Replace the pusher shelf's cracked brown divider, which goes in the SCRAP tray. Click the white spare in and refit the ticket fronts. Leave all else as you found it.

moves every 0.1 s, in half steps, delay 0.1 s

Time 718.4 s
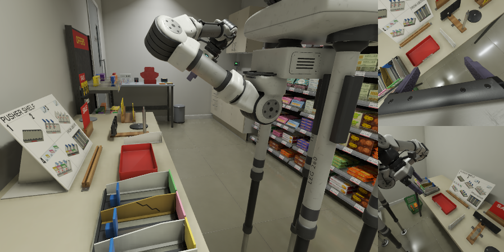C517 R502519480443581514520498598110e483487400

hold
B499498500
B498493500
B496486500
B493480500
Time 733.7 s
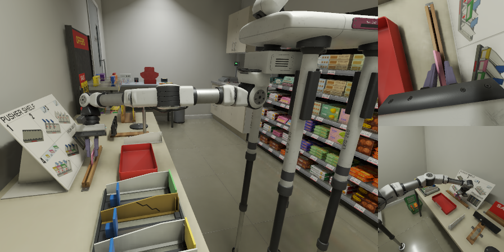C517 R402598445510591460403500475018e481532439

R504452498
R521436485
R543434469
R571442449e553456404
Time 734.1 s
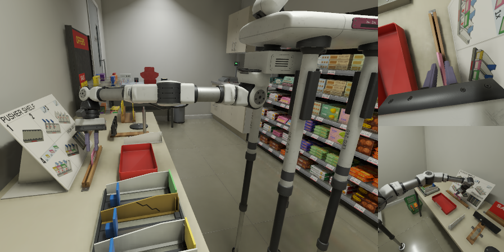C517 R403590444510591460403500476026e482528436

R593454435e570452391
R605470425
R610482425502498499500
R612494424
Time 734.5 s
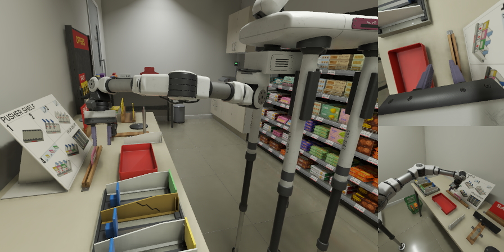C517 R424580429510591460403499476040e501518409

R612498424e604482414
R611502422e608480425
R611502422
R611504422502500499500
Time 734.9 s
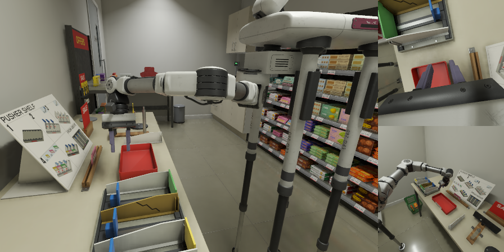C517 R444579415510591460403499475040e518515396

R611502422
R611502422e628486460
R610500425
R603498428
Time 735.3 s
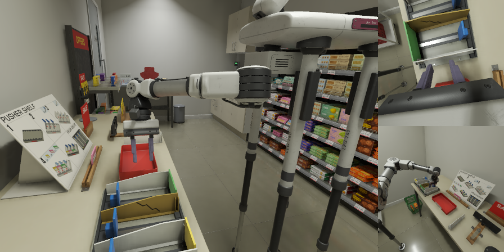C517 R467579399509592461403499475040e544514385

R593498435502498499500
R572500448e584494498
R551500463
R526500480
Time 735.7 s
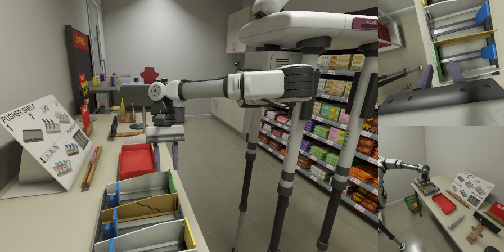C517 R486579385510592462403500475040e567512382

hold
hold
hold
R500516500
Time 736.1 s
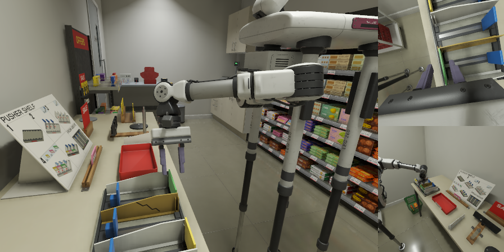C517 R489579383510592462403500475040e571512383

R500534500
R498546501
R498546501
R498540501
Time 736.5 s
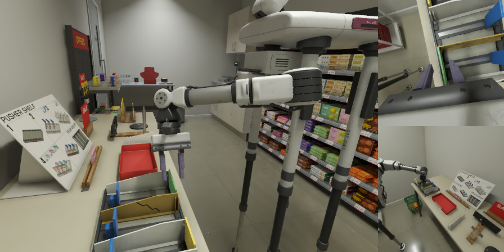C517 R489585383510592462403500474040e570515382

R500530500
R500516500
hold
hold
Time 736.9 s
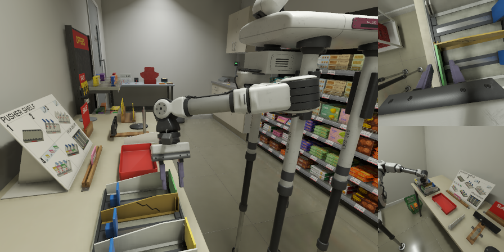C517 R489591383510592462403500475040e569519381

R500498500500500500460
hold
R500500500
hold
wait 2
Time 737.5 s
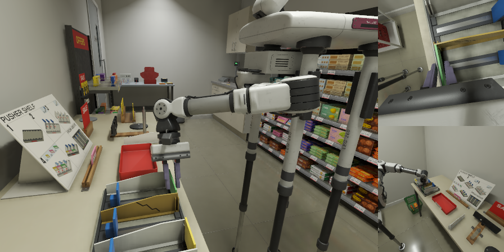C517 R489591383510592462403500475012e569519381

hold
hold
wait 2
R500478500e502480504
R500454500
